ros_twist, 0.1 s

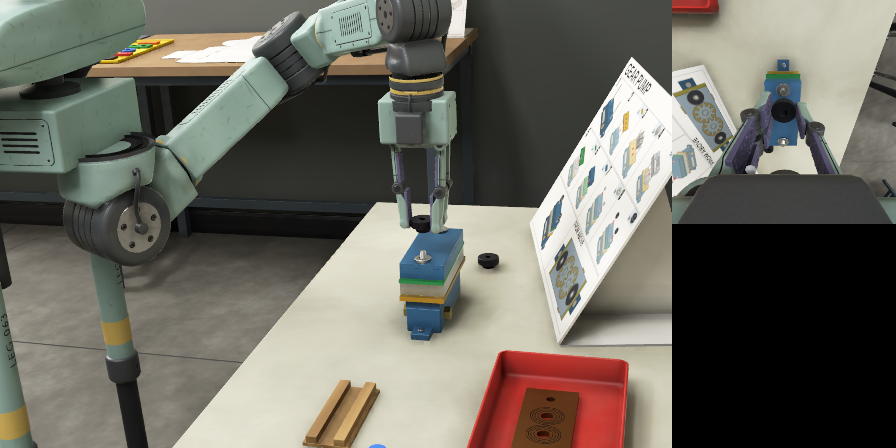R 647 17 1012, 0 0 -100, -100 -1 0, 28. Base. Camera 920 -1076 1406, -31 89 -34, 95 31 -7

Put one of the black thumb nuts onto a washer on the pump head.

twist: {linear: {x: -0.002, y: -0.022, z: -0.045}, angular: {x: -0.02, y: 0.00, z: 0.34}}
gripper: {position: 0.020}
cmd_vel: {linear: {x: 0.000, y: 0.000}, angular: {z: 0.00}}
